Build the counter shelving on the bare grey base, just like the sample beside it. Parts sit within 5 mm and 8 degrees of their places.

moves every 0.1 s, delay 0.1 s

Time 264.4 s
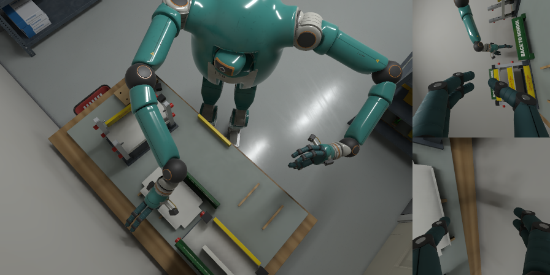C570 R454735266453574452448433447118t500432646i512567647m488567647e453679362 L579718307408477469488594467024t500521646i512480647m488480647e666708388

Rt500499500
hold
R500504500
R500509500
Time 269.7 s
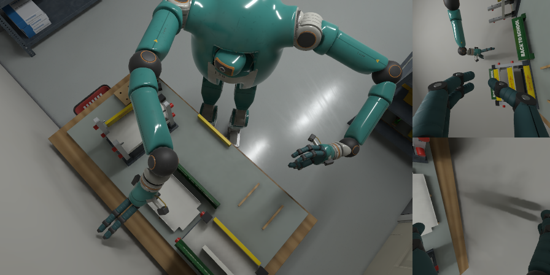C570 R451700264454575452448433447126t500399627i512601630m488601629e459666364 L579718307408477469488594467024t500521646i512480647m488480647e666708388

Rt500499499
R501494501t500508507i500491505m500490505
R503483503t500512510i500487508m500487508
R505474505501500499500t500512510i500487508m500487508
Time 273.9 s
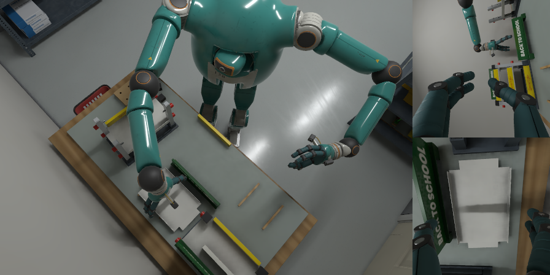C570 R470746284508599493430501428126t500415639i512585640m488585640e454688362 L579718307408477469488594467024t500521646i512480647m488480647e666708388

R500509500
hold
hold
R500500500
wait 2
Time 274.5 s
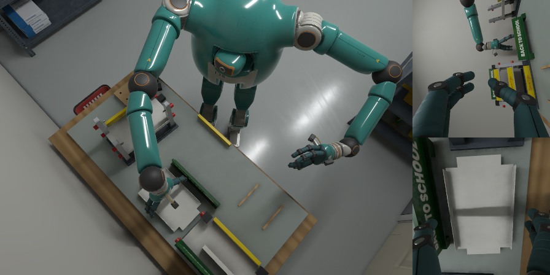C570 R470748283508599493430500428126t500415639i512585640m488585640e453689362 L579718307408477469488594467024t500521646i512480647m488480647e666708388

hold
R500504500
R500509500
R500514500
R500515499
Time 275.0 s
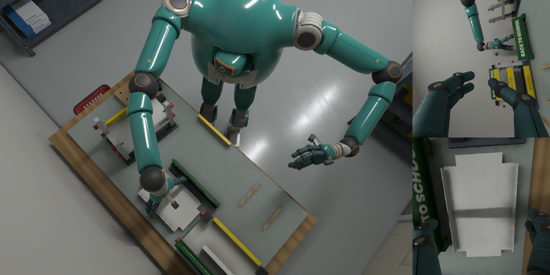C570 R470752283508599493430501428126t500415639i512585640m488585640e453691362 L579718307408477469488594467024t500521646i512480647m488480647e666708388

R500514499499501499500
R501512500
R500509500500500500500
R500507500
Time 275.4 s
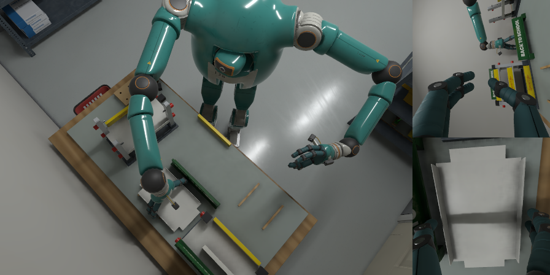C570 R470757283509599492430501429126t500414638i512585640m488585640e453694362 L579718307408477469488594467024t500521646i512480647m488480647e666708388

hold
hold
Rt500502502
Rt500503502
hold
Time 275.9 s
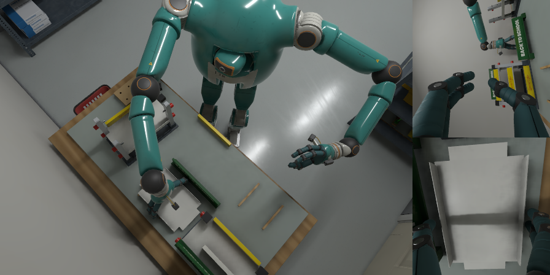C570 R470757283510599493430502429126t500412638i512585640m488585640e454694362 L579718307408477469488594467024t500521646i512480647m488480647e666708388

Rt500508505i500496503m500497503
R500502499t500514508i500488507m500489507
Ri500488506m500488506
Rt500512505i500499500m500498501
Rt500508503i500497501m500496501
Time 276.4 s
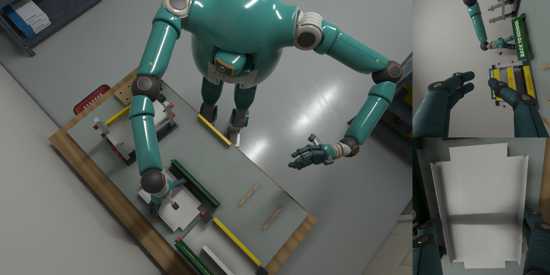C570 R470756283510599493430502429126t500418642i512576645m488577645e454694361 L579718307408477469488594467024t500521646i512480647m488480647e666708388

R501505499t500516505i500490503m500489503
Rt500528508i500480506m500479506
Rt500528508i500479506m500477506
Rt500533509i500473508m500472508
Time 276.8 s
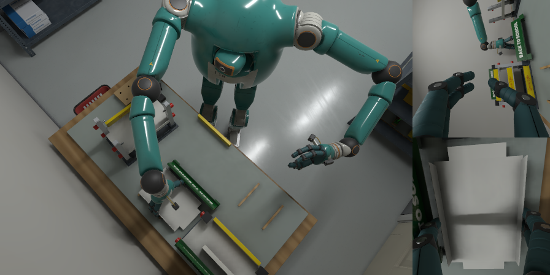C570 R471757283510599493430502429126t500422643i512575645m488575645e454694361 L579718307408477469488594467024t500521646i512480647m488480647e666708388

Ri500474507m500473507
Rt500530508i500479506m500478506
Rt500527508i500483505m500481505
R500502500t500525508i500484505m500483505
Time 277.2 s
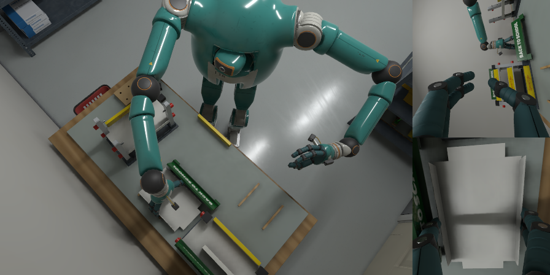C570 R470757283510599493430502429126t500421643i512573646m488574646e454694361 L579718307408477469488594467024t500521646i512480647m488480647e666708388

R500495500t500524508i500485505m500484505
R500489500t500523508i500486505
R500487499t500522507i500485505
R500489499t500523507i500483505m500482505
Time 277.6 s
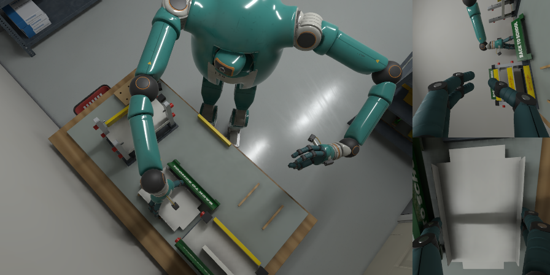C570 R470754283509599492430501429126t500422644i512574646m488574646e453692362 L579718307408477469488594467024t500521646i512480647m488480647e666708388

R501493500t500526508i500481506m500479506
hold
R500499500t500527508
Ri500481505
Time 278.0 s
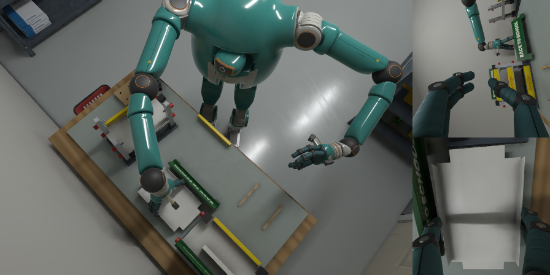C570 R470752283509599492430501429126t500422644i512574647m488574646e453691362 L579718307408477469488594467024t500521646i512480647m488480647e666708388

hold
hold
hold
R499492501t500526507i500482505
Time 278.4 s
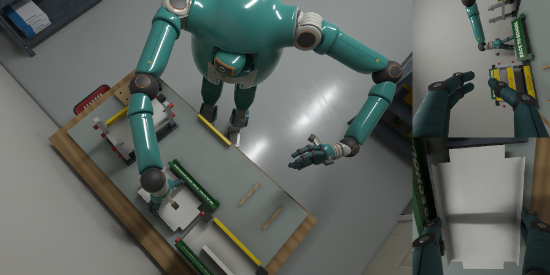C570 R470752283509599492430500429126t500422644i512574646m488574646e453691362 L579718307408477469488594467024t500521646i512480647m488480647e666708388

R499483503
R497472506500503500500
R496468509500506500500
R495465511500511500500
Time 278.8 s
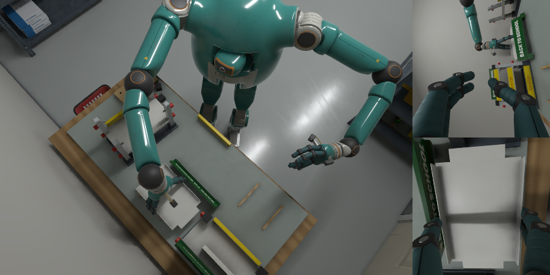C570 R469742285508599491427500432126t500422644i512574646m488574646e448685364 L579718307408477469488594467024t500521646i512480647m488480647e666708388

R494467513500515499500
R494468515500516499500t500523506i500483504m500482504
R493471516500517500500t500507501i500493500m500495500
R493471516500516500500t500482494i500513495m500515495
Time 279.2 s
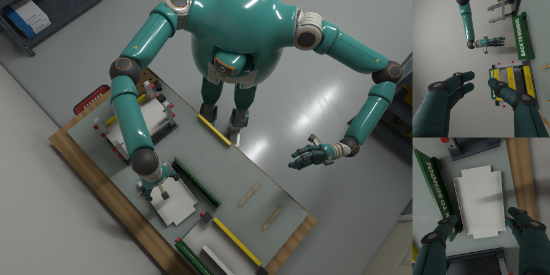C570 R467728291507599489413500451089t500448652i512555651m488554651e439677369 L579718307408477469488594467024t500521646i512480647m488480647e666708388

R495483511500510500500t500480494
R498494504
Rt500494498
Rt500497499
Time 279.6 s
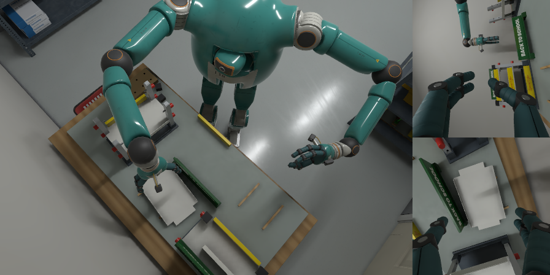C570 R465723294506599488409500459123t500429646i512569647m488569647e436674371 L579718307408477469488594467024t500521646i512480647m488480647e666708388

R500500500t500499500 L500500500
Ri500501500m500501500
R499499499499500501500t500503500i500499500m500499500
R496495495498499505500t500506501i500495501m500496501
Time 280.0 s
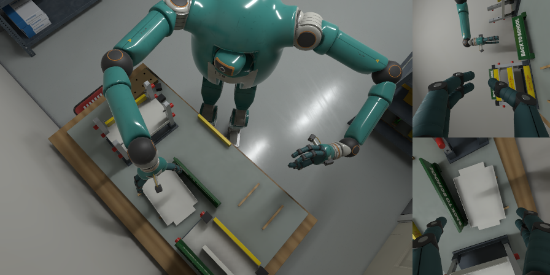C570 R465723294505599488409500459124t500429646i512570646m488570646e436674371 L579718307408477469488594467024t500521646i512480647m488480647e666708388

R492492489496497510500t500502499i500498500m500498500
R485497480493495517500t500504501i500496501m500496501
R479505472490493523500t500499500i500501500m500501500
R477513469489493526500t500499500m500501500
